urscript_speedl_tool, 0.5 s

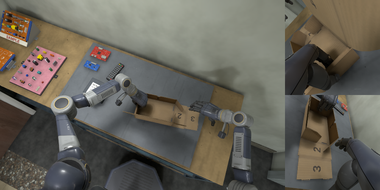R 325 967 269, -7 100 5, -78 -9 61, 96, tips 15 -25 116, 22 118 117, 4 119 117, -12 120 114, -28 115 94. L -20 1037 357, -9 99 4, -90 -10 43, 4, tips 15 -32 124, 22 -53 126, 7 -50 123, -10 -41 61, -21 -40 55. Base. Camera 1949, 0 93 38, 100 0 0

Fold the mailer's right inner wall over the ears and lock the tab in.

speedl(in_tool([0.000, 0.000, 0.000, 0.00, 0.00, 0.00]), a=5) # right
rq_move(0) # right
set_thumb([0.000, 0.000, 0.000]) # right
set_index([0.000, 0.000, 0.000]) # right
set_middle([0.000, 0.000, 0.000]) # right
set_ring([0.000, 0.000, 0.000]) # right
set_little([0.000, 0.000, 0.000]) # right
speedl(in_tool([0.000, 0.002, 0.000, 0.00, 0.02, -0.15]), a=5) # left
rq_move(255) # left
set_thumb([0.000, 0.000, 0.000]) # left
set_index([0.000, 0.000, 0.000]) # left
set_middle([0.000, 0.000, 0.000]) # left
set_ring([0.000, -0.002, -0.005]) # left
set_little([-0.001, -0.001, -0.006]) # left
set_base([0.000, 0.000, 0.000])
